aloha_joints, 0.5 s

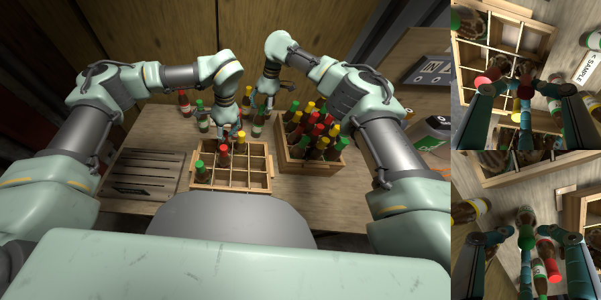R joints 88 12 -87 50 123 -111 -62, 649 -119 184, 0 0 -100, -71 71 0, 46, tips 0 -31 147, 27 15 147, -27 15 147. L joints 88 19 -86 101 -130 115 89, 471 35 196, 0 0 -100, 71 71 0, 20, tips 0 19 145, 16 -9 145, -14 -8 145. Torso joints 384. Base. Camera 101 5 628, 57 4 -82, 7 -100 0
[1.535, 0.326, -1.497, 1.764, -2.268, 2.010, 1.552, 0.14, 0.000, 0.019, 0.145, 0.016, -0.009, 0.145, -0.014, -0.008, 0.145, 1.542, 0.215, -1.510, 0.870, 2.142, -1.935, -1.077, 0.32, 0.000, -0.031, 0.147, 0.027, 0.015, 0.147, -0.027, 0.015, 0.147, 0.384, 0.000, 0.000, 0.000]

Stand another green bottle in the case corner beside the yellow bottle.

[1.511, 0.327, -1.506, 1.763, -2.284, 1.992, 1.558, 0.04, 0.000, 0.012, 0.142, 0.006, -0.003, 0.140, -0.005, -0.004, 0.140, 1.542, 0.214, -1.510, 0.867, 2.142, -1.935, -1.079, 0.20, 0.000, -0.020, 0.147, 0.018, 0.010, 0.147, -0.018, 0.010, 0.147, 0.384, 0.000, 0.000, 0.000]
